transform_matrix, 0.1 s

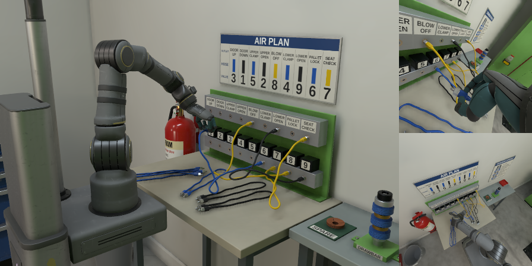R 458 70 1045, 29 6 -96, 19 -98 0, 2, tips 16 26 91, 16 45 93, 6 38 53. Base. Camera -359 -955 1426, 58 77 -28, 80 -60 0
matrix: 0.938 0.191 0.290 0.458 0.182 -0.982 0.060 0.070 0.296 -0.003 -0.955 1.045; gripper: 0.002; thumb: 0.016 0.026 0.091; index: 0.016 0.045 0.093; middle: 0.006 0.038 0.053
base: 0.000 0.000 0.000

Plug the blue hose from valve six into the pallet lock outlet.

matrix: 0.952 0.122 0.279 0.455 0.118 -0.992 0.031 0.023 0.281 0.004 -0.960 1.066; gripper: 0.000; thumb: 0.019 0.052 0.073; index: 0.023 0.020 0.068
